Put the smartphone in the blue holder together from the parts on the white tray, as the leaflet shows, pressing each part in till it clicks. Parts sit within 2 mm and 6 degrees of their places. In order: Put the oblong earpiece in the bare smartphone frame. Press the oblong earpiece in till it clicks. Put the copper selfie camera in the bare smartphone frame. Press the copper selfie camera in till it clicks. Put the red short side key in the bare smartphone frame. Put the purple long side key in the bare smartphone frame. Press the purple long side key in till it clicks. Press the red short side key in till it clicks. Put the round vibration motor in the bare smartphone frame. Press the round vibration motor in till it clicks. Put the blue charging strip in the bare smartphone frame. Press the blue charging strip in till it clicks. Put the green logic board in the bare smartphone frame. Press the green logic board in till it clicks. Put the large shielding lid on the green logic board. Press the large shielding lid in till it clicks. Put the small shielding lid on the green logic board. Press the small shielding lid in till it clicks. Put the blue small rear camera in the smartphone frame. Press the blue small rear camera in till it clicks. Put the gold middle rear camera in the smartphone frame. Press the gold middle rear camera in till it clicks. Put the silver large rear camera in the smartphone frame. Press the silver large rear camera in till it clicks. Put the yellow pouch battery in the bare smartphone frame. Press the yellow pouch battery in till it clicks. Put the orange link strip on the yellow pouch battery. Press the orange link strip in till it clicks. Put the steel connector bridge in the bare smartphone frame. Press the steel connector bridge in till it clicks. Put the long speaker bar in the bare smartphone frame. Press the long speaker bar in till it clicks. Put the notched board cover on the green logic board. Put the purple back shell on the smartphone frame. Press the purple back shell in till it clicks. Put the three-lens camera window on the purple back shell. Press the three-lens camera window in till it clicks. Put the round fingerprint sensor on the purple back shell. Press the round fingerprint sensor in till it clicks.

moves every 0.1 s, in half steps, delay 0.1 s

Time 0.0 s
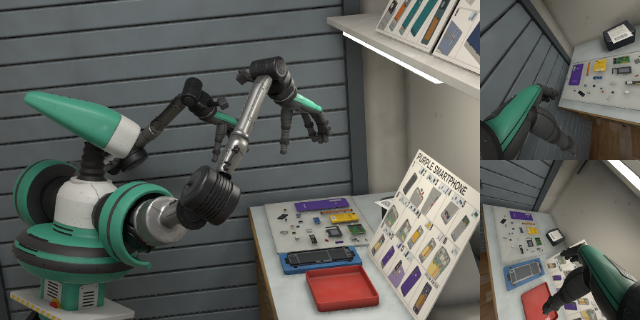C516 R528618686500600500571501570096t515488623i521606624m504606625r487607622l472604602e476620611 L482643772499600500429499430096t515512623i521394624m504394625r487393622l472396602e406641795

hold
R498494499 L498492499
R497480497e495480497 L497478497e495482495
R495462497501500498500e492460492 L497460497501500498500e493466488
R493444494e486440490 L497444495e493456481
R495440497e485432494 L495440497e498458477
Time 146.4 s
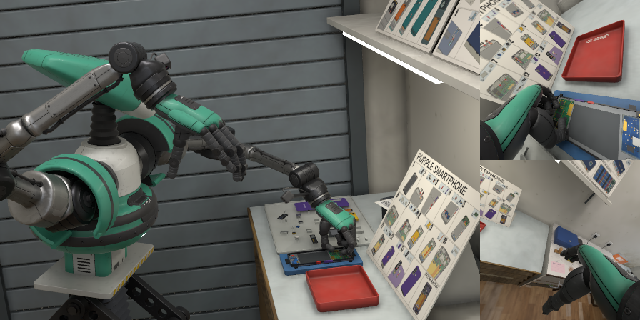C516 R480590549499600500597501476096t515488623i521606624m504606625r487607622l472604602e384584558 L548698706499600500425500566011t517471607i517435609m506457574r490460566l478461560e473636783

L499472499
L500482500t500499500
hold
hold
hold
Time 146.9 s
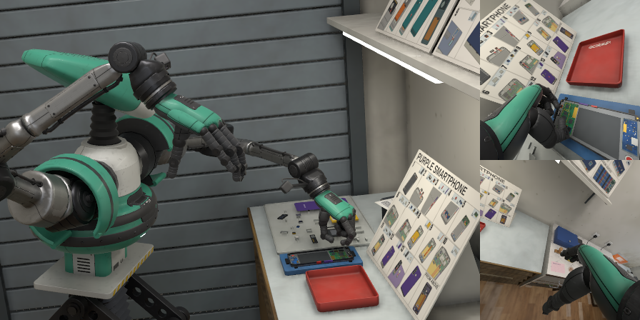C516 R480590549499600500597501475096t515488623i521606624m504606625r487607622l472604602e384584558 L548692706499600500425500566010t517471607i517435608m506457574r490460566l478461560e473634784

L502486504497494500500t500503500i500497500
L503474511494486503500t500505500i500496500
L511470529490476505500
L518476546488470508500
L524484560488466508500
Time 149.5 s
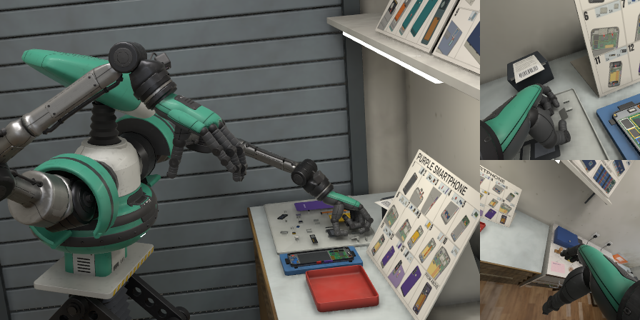C516 R480590549499600500597501475096t515488623i521606624m504606625r487607622l472604602e384584558 L562701738506593463401501488016t517475607i517431608m506457574r490460566l478461560e463631791

L500510497
hold
hold
hold
Lt500495500i500506500
hold
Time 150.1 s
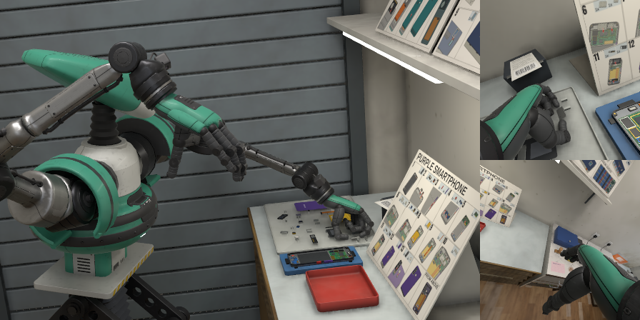C516 R480590549499600500597501475096t515488623i521606624m504606625r487607622l472604602e384584558 L562703737506593463401501488016t517475607i517431608m506457574r490460566l478461560e463632790

Li500506500
Lt500498500i501506500
Lt500502499i501502499
Lt500499498i501504497m500500498r500500498l501500498
Lt500497498m500500497r500500497
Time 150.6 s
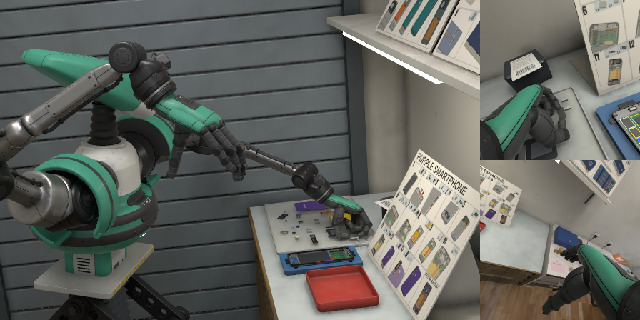C516 R480590549499600500597501475096t515488623i521606624m504606625r487607622l472604602e384584558 L562703737506593463401501488010t517473607i518438608m506457574r490460566l478461560e463632791

L500496500t500495499i500504499m500500497r500500497l501500497
L500490503m501500497r500500497l501500497
L499486504m501500497r500500497
L499482507t500497498m500500497r500500497l500500498
L499478507i501505497m500500497r500500497l500500498
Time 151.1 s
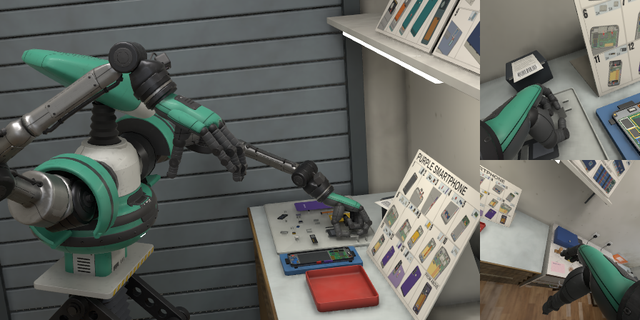C516 R480590549499600500597501475096t515488623i521606624m504606625r487607622l472604602e384584558 L562701738506593463401501488009t518471607i518437609m507457569r490460561l479461556e463632791

L499482507
L499490504m500499498r500499498l500499498
L499498501
hold
Lm500499499r499499499l500499499
L500494500501504501500
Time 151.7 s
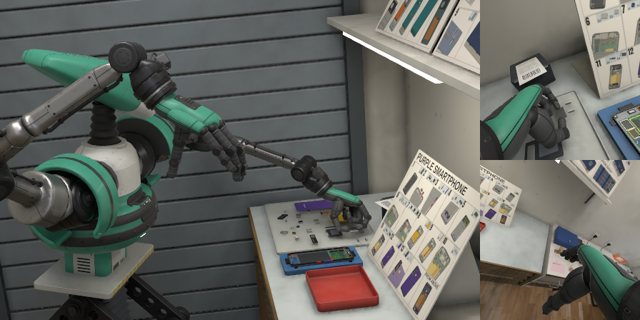C516 R480590549499600500597501475096t515488623i521606624m504606625r487607622l472604602e384584558 L562698739506593463401501488010t518471607i518437609m506456565r490459558l479460553e462630792

L500484500503512503500
L501472499504520501500
L501462499508530500500
L503452494508536500500
L499448489508538500500
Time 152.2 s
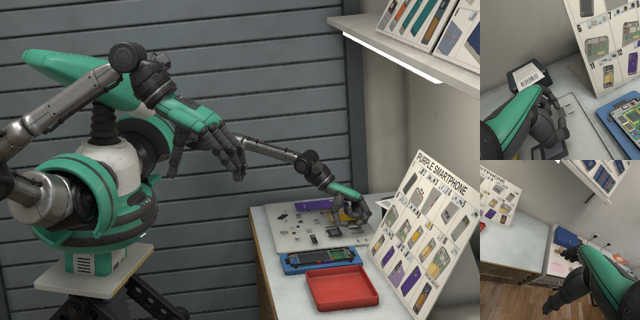C516 R480590549499600500597501475096t515488623i521606624m504606625r487607622l472604602e384584558 L562693739500594466400501501010t518471607i518437609m506455564r490459557l478459552e462630792

L495446482508538500500
L493448478508538497500e514490494
L491452468508540497500
L488460459508538497500
L485472451508538497500
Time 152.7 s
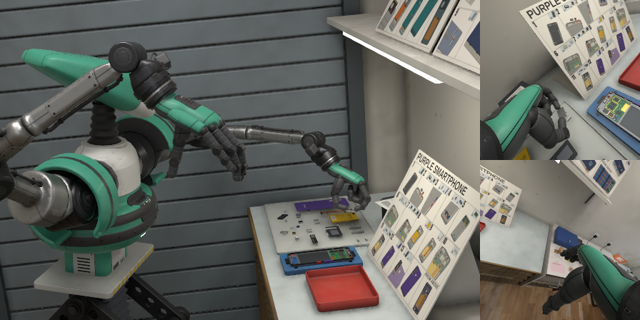C516 R480590549499600500597501476096t515488623i521606624m504606625r487607622l472604602e384584558 L560680734492596474406501534010t518471607i518437609m506455564r490459557l478459552e465628790

L483480447510538495500
L483488444508538494500
L483496444507538495500
L483502444507538495500
L482508446507538495500
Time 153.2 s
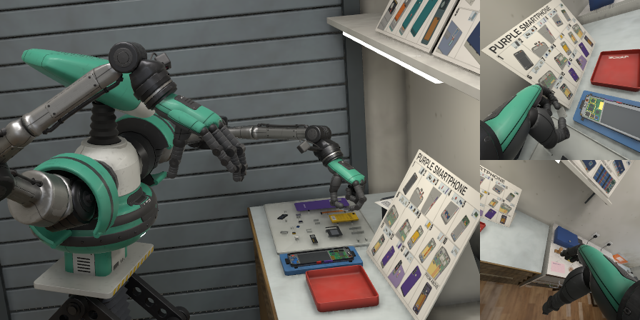C516 R480590549499600500597501476096t515488623i521606624m504606625r487607622l472604602e384584558 L556676721489598485423501563010t518471607i518437609m506455564r490459557l478459552e471630786

L483516447505538494500
L483524450504538493500
L485534457504538493500
L487542467504536493500
L492548476505536491500
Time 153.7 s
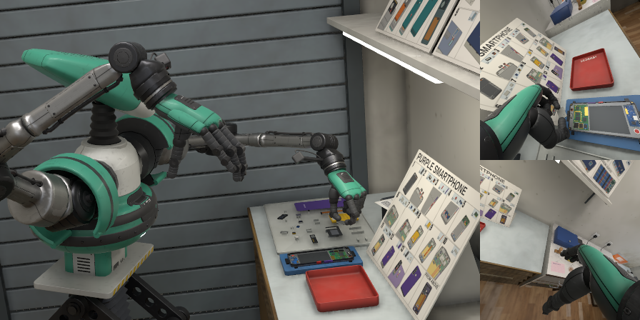C516 R480590549499600500597501475096t515488623i521606624m504606625r487607622l472604602e384584558 L552681709491599494448500586010t518471607i518437609m506455564r490459557l478459552e477634781

L495548485504538490500
L497544492502538491500
L497538494502538491500
L499530499502534491500e512508484
L499524499503526494500
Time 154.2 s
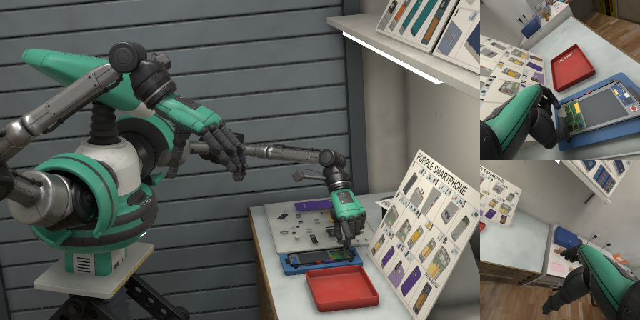C516 R480590549499600500597501475096t515488623i521606624m504606625r487607622l472604602e384584558 L551692705497600499479501598010t518471607i518437609m506455564r490459557l478459552e481640775

L500514500501516496500
hold
hold
L500500500500500500500
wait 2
L499504501500504500500t498498499i501506497r500499500
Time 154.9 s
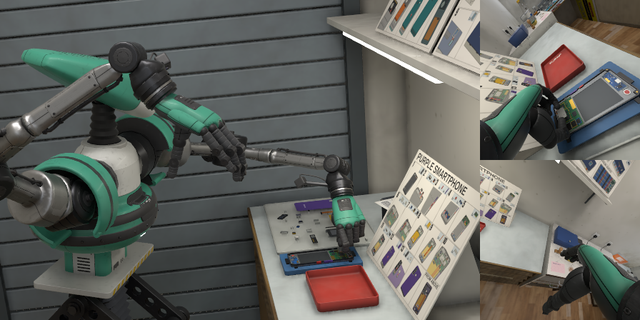C516 R480590549499600500597501475096t515488623i521606624m504606625r487607622l472604602e384584558 L551696705500600500493500600010t518471607i518437609m506455564r490459557l478459552e482641773

L497508503500508500500
L497510503500508500500
L499510501500508500500
hold
L497504500500504500500
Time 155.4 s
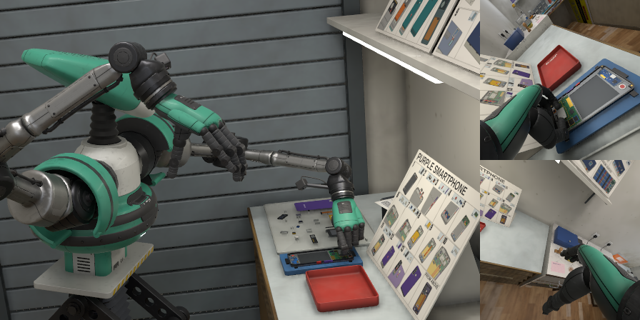C516 R480590549499600500597501475096t515488623i521606624m504606625r487607622l472604602e384584558 L550698705500600500499500600010t517471607i518437608m506455564r490458557l478459552e483641772

L499502501
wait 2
Lt500498499i501504498
Lt500499499i500501499
Lt500501500i500499500
Lt500502500
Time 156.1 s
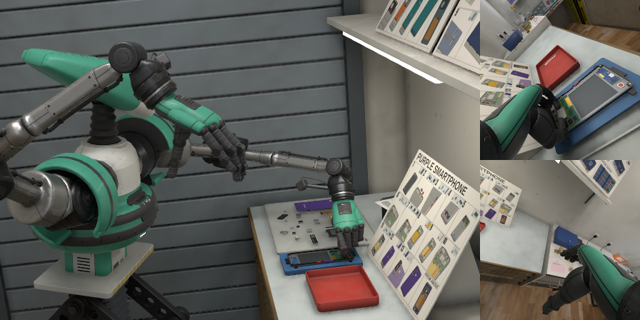C516 R480590549499600500597501475096t515488623i521606624m504606625r487607622l472604602e384584558 L550699705500600500500500600010t517471607i518437608m506455564r490458557l478459552e483642772

Lt500503500i500498500
Lt499505500i499494500m500501504r500501502l500501502
Lt499503500m500501506r500501504l500501504
Lt500501500m500501507l500501503
L500498500i500499499m500500505
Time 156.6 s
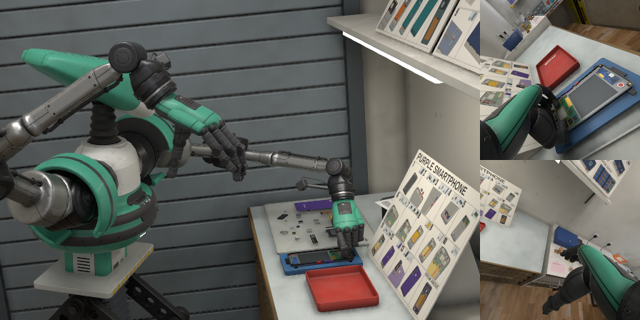C516 R480590549499600500597501476096t515488623i521606624m504606625r487607622l472604602e384584558 L550699705500600500500500600017t517476607i517431608m506456568r490459560l478460554e483642772

L500490500m500500503r500500502l501500502
L500482500t501497500i501504500m500500502r500501505l501501504
L500476500t501495499i501505500
L499476499i500505500
L499476499t500497500i500505500
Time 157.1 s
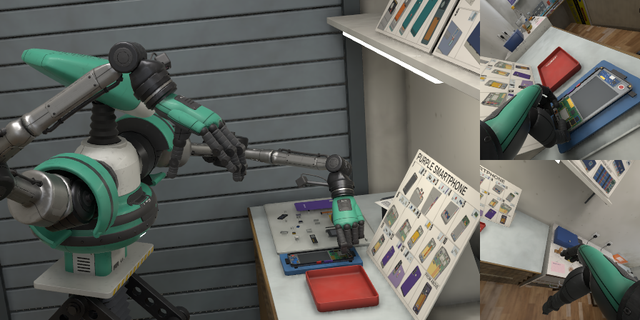C516 R480590549499600500597501476096t515488623i521606624m504606625r487607622l472604602e384584558 L550696705500600500500500600013t517473607i518434608m506456574r490460565l479461559e483641772

L500480497501500501500i501505500
L501488499t500499500i501505500
Lt500498500i501505500
Lt500497500i500505500
Lt500496500i500505500
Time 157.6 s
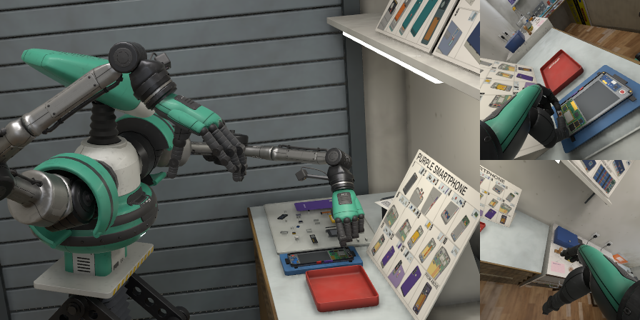C516 R480590549499600500597501475096t515488623i521606624m504606625r487607622l472604602e384584558 L550692705500600500500500600006t518469606i519441608m506456574r490460566l479461559e483640772

Lt500496500i500505500
Lt500496500i501505500
Lt500497500
Lt500497500
Lt500497500
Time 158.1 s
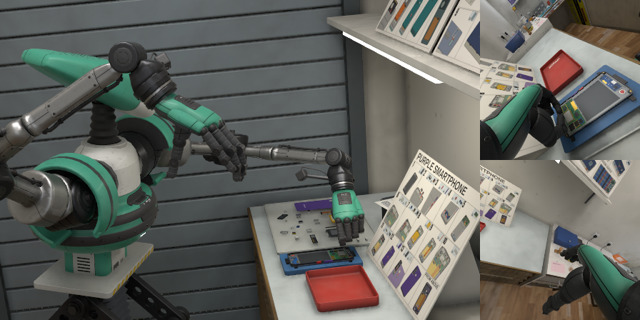C516 R480590549499600500597501475096t515488623i521606624m504606625r487607622l472604602e384584558 L550692705500600500500500600000t518464607i519448608m507456574r490460566l479461559e483640772

Lt500496500
Lt500495499
Lt500498499i500502499
L499508499500502500500t500498498i500503498m500500498r500500498l500499498
L499520499m500500497r500500497
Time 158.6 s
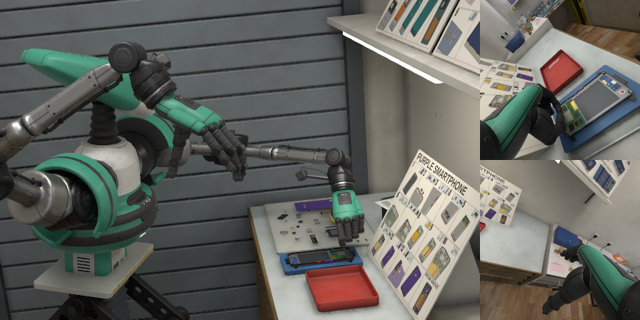C516 R480590549499600500597501475096t515488623i521606624m504606625r487607622l472604602e384584558 L550692705500600500500500600000t517460607i519448609m507456574r490460566l479461559e483640772

L500528500m500500497r500500497l501500497
L500526500499500499500m500500497r500500497l501499498
L500520500m500500497r500499498l500499498
L499516501r500499498
L499512501
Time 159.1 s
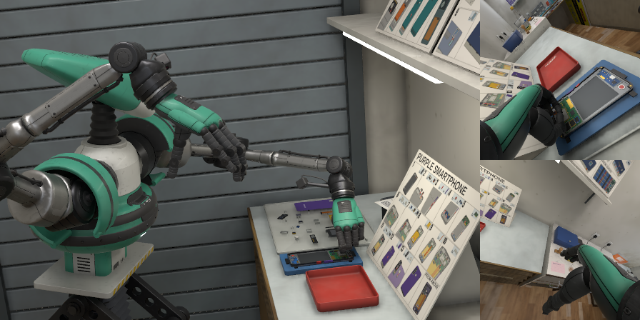C516 R480590549499600500597501476096t515488623i521606624m504606625r487607622l472604602e384584558 L550698705500600500501500600000t517460606i519449608m507456569r490460562l479460556e483642772

L500510500
Lt501496498i501504498
Lm500500498r500499498l500500498
Lm500500497
Lr500499498l500499498
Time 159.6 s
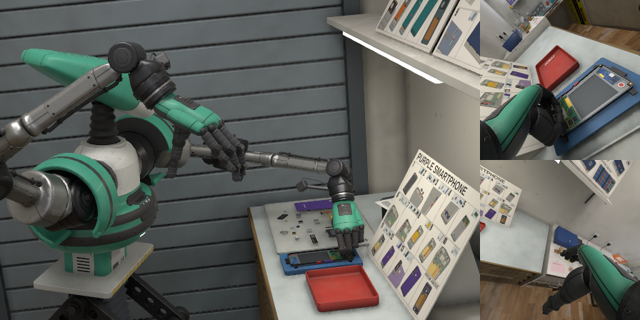C516 R480590549499600500597501475096t515488623i521606624m504606625r487607622l472604602e384584558 L550699705500600500501500600000t518460606i520450607m507456568r490459560l478460555e483643772

Lm500499498r500499498
L499498501
L499488501
L500476500
L500466500
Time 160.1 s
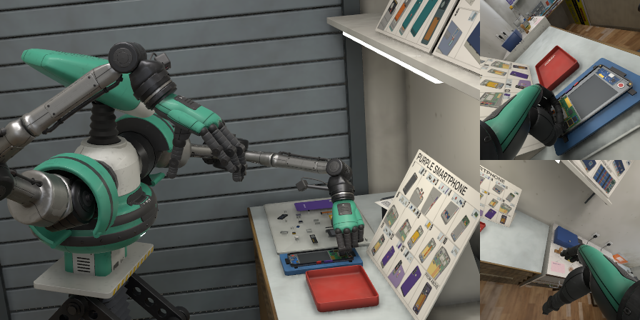C516 R480590549499600500597501476096t515488623i521606624m504606625r487607622l472604602e384584558 L550699705500600500501500600000t518460606i520450607m507455565r490457558l478459553e483642772

L500466500
L500470500e502484504
L500480500
hold
Lt500498499i500502499l501500500
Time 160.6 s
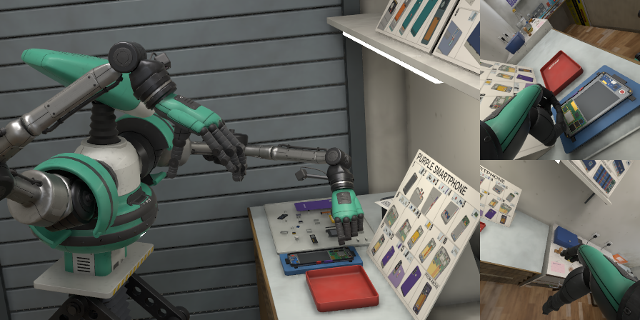C516 R480590549499600500597501475096t515488623i521606624m504606625r487607622l472604602e384584558 L550691705500600500501500600000t518460606i520450607m507455565r490457558l478459553e483639773

Lm500501502r500501501l501501501
Li500501499
L496498510500494500500t500500499i500499499m500501503r500500502l500500502
L493496526500486500500t500505500i499492500m500500505r500502503l500500502
L488494546500476500500t500509501i498488501r500502507l501502503
L483496560500468500500t500509502i498489501m499499504l501502504
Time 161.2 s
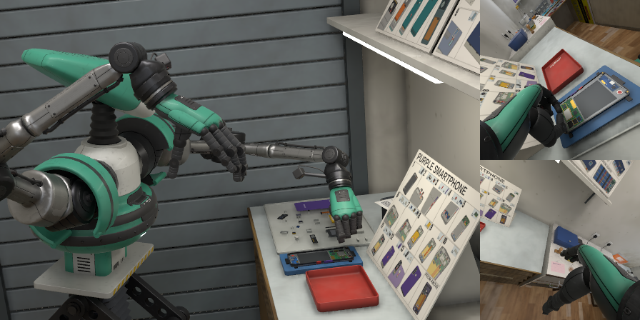C516 R480590549499600500597501476096t515488623i521606624m504606625r487607622l472604602e384584558 L550691708500600500494500600000t517463606i519444607m507456570r490459561l478460555e481639775

L481496569500464500500t500506500m499500502r500499503
L478498572499462501500m500500502r500499501
L479498573499462501500m500500502l500500501
L479500573500462500500m500500502l500500501
L481500572500462500500
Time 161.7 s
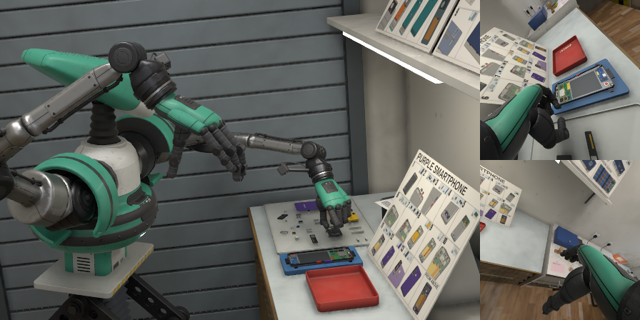C516 R480590549499600500597501476096t515488623i521606624m504606625r487607622l472604602e384584558 L545690726500600500463500593010t517471606i517436608m506456573r490459566l479461559e467632788

L479500573500462500500t500499500
L481500575500462500500
L481500575500462500500
L479500573499462501500
L479500573500464500500
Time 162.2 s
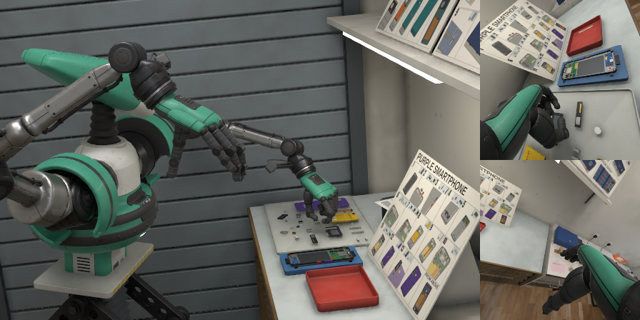C516 R480590549499600500597501476096t515488623i521606624m504606625r487607622l472604602e384584558 L540690745501600500434500575009t517470606i517435608m506456574r490459566l479461559e453621796

L479502573500464500500
L479500573500462500500e454466506
L479502573500462503500
L482502573500462500500
L481504575500462500500
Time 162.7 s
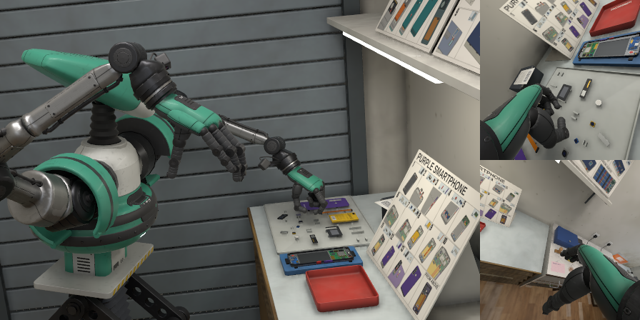C516 R480590549499600500597501475096t515488623i521606624m504606625r487607622l472604602e384584558 L534690763500600500413500549009t517470606i517435608m506456574r490459566l479461559e441611798

L479502573500462500500
L479504573501462501500
L481506572501462501500
L483510563500462500500
L487510553500464500500
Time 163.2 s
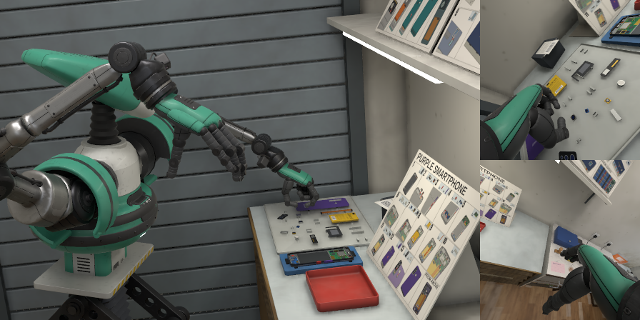C516 R480590549499600500597501475096t515488623i521606624m504606625r487607622l472604602e384584558 L529692782500600500401500517009t517470606i517435608m506456574r490459566l479461559e433603798

L489514539500470500500
L494516527500476500500
L496514513500484500500
hold
hold
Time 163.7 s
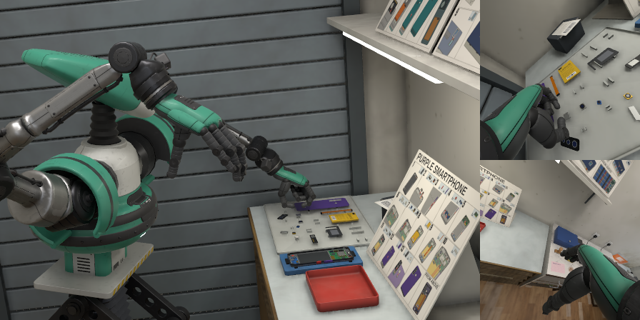C516 R480590549499600500597501475096t515488623i521606624m504606625r487607622l472604602e384584558 L527695790500600500400500495009t517470606i517435608m506456574r490459566l479461559e433600797

hold
hold
L500510500
L501522501
L501526501
L501522501500502500500
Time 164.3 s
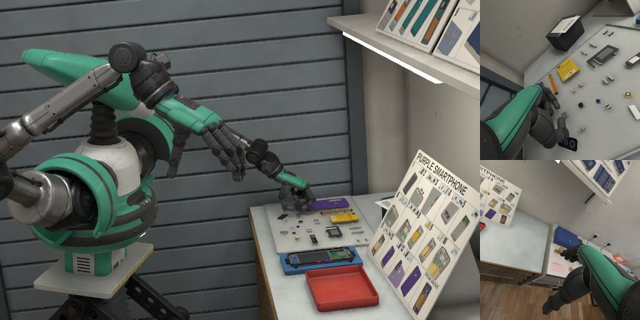C516 R480590549499600500597501475096t515488623i521606624m504606625r487607622l472604602e384584558 L528698790500600500400500496009t517470606i517435608m506456574r490459566l479461559e434601797

L500516500
L500510500
hold
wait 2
Lt500496500i500505499
hold
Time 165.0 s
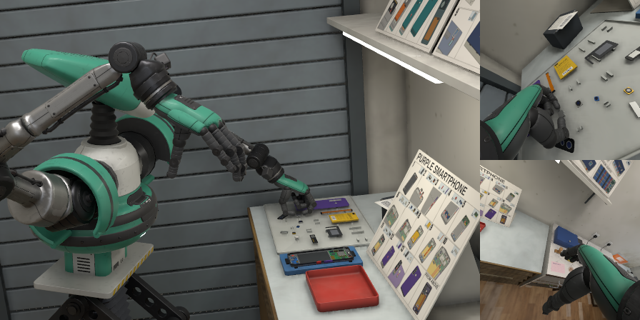C516 R480590549499600500597501475096t515488623i521606624m504606625r487607622l472604602e384584558 L528701790500600500400500496009t517470606i517435608m506456574r490459566l479461559e436603797

hold
Lt500498500i500504500
Li500504500
Li500502500
Lt500500499i500501499m500500499
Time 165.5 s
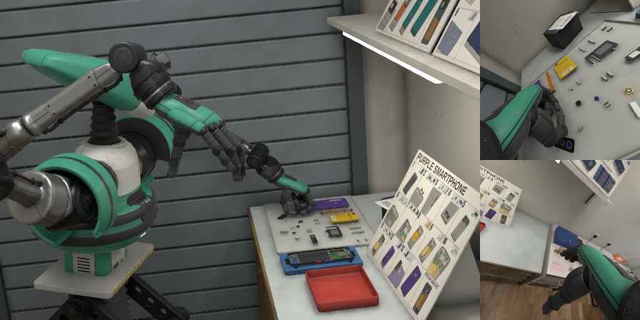C516 R480590549499600500597501475096t515488623i521606624m504606625r487607622l472604602e384584558 L528701790500600500400500496002t517466607i518441608m506456574r490459566l479461559e436603797

Lt501498498i501503498m500500497r500500497l500499498
Ll501500497
L500496500t501496498i501504498m500500497r500500497l501500497
L500490500m500500497r500500497l501500498
L500486500m500500497l500500498
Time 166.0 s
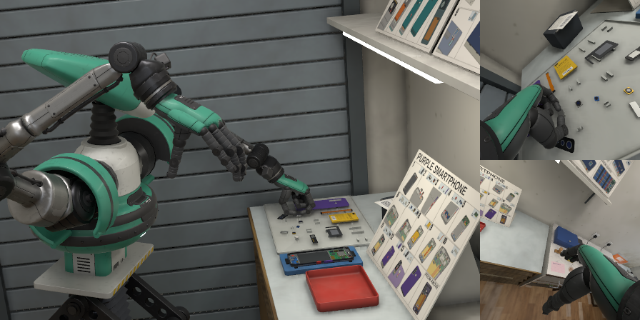C516 R480590549499600500597501476096t515488623i521606624m504606625r487607622l472604602e384584558 L528701790500600500400500496003t518466606i519442608m506456571r490460563l479461557e436603797

L499482501m500500497r500500497l500500498
L500478500m500500497l500499498
L500480500
Lm500499498r499499498l500499499
hold
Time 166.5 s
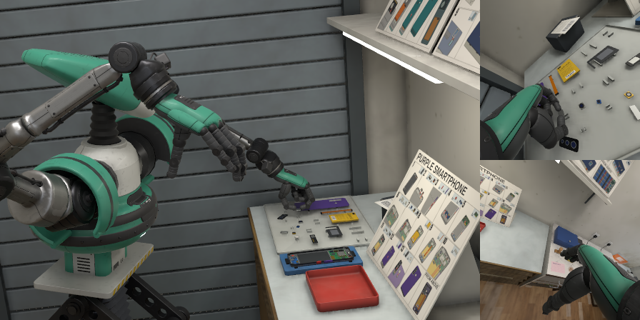C516 R480590549499600500597501475096t515488623i521606624m504606625r487607622l472604602e384584558 L528696790500600500400500496003t518466606i519442608m506456566r491460559l479460553e434600797

L500500500
hold
L502490489
L507474469
L516466441
L523472413500498500500
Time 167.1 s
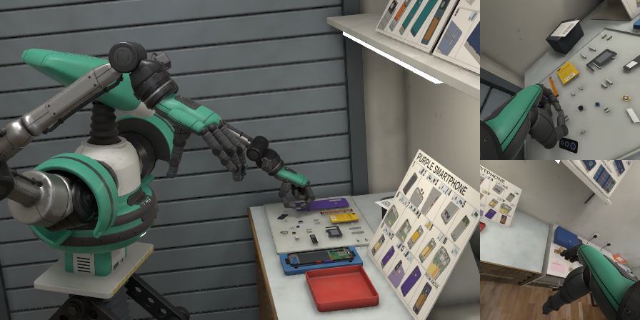C516 R480590549499600500597501476096t515488623i521606624m504606625r487607622l472604602e384584558 L528694787500600500400500496003t518466606i519442608m506455565r490459558l479460553e434600797

L528484393
L529490385
L530492384
L529496385500498500500
L530498387
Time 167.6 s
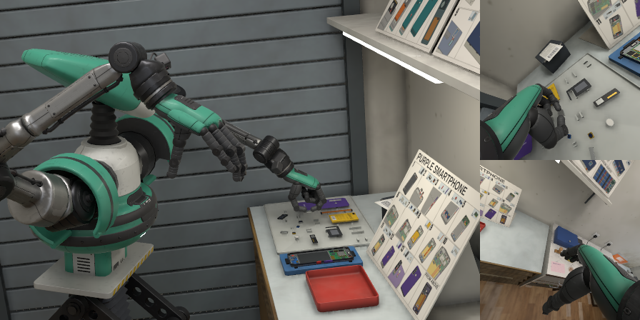C516 R480590549499600500597501475096t515488623i521606624m504606625r487607622l472604602e384584558 L535690761500600500400500495003t518466606i519442608m506455565r490459558l479460553e441608798

L529498385
L530498384
L529500385500498500500
L530504387e583580451
L530506387
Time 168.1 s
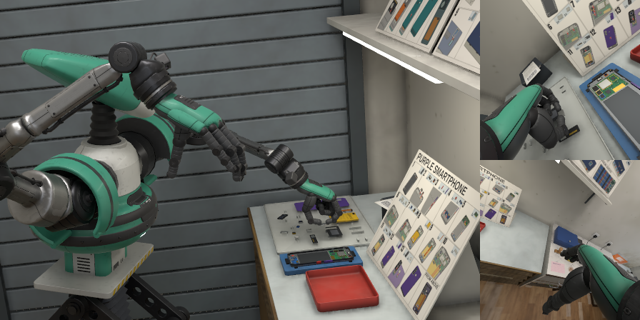C516 R480590549499600500597501475096t515488623i521606624m504606625r487607622l472604602e384584558 L543689732500600500400500494003t518466606i519442608m506455565r490459558l479460553e460628793

L529508388
L526514391
L523520410501498499500
L516528438
L508524467
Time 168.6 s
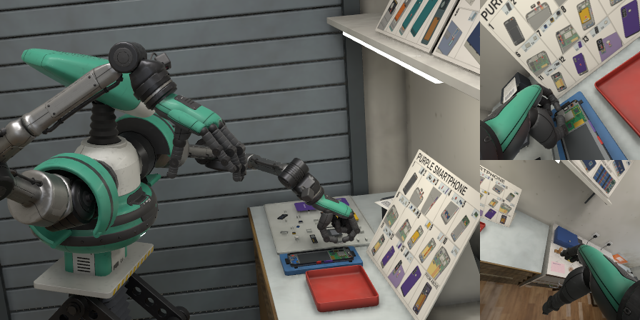C516 R480590549499600500597501475096t515488623i521606624m504606625r487607622l472604602e384584558 L550692705499600500400499493003t518466606i519442608m506455565r490459558l479460553e478645775

L501514487499500499500
hold
L499500501
hold
L501502501500502500500
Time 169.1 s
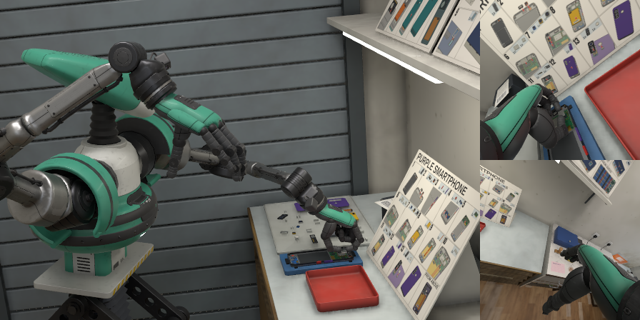C516 R480590549499600500597501475096t515488623i521606624m504606625r487607622l472604602e384584558 L550696700500600500400500493003t518466606i519442608m506455565r490459558l479460553e480648772

L500508503500506500500
L499512504500508500500
L497512503500508500500
L499508501500506500500
L499506501500506500500
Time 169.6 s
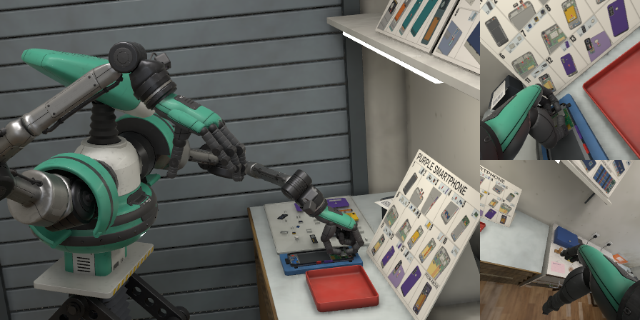C516 R480590549499600500597501475096t515488623i521606624m504606625r487607622l472604602e384584558 L550698701500600500400500498003t518466606i519442608m506455565r490459558l479460553e479648773

hold
hold
L500500500
hold
hold
Lt500498499i500502499
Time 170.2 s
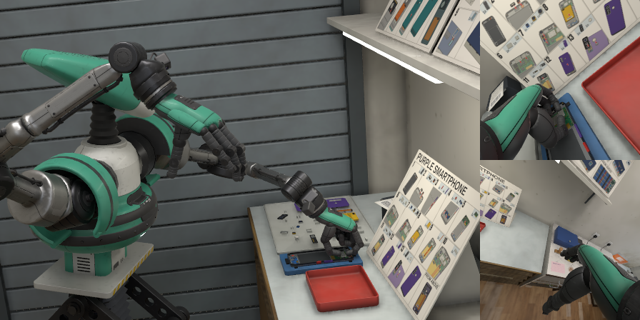C516 R480590549499600500597501476096t515488623i521606624m504606625r487607622l472604602e384584558 L550699701500600500400500500003t518466606i519442608m506455565r490459558l479460553e479648773

Lt499500500i500500501
Lt500501500i500499500
Lt500502500i500498500
Lt500502500i499496499m500500501r500500501l500500501
Lm500501505r500500503l500500503
